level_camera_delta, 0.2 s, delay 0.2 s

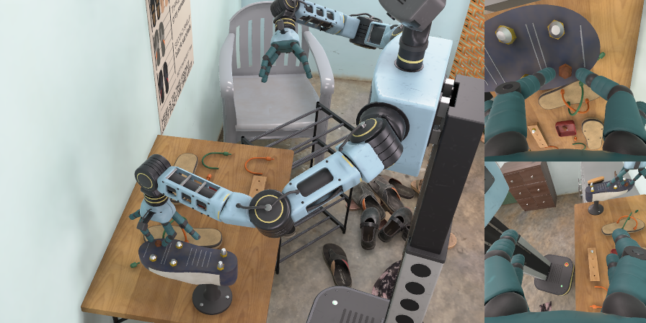R 127 923 1420, -1 51 -86, -97 19 13, 112, tips 19 -66 131, 19 66 131, -19 66 131, -19 -66 131. L -209 1157 1014, -1 100 -1, -93 0 37, 24, tips 18 20 131, 19 -20 131, -19 -94 113, -19 95 113. Base. Camera 1341, 0 66 75, 100 0 0

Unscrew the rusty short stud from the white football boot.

R500500500 L512500484500631499501t500500500i500499500m500500500r500500500 B500500500
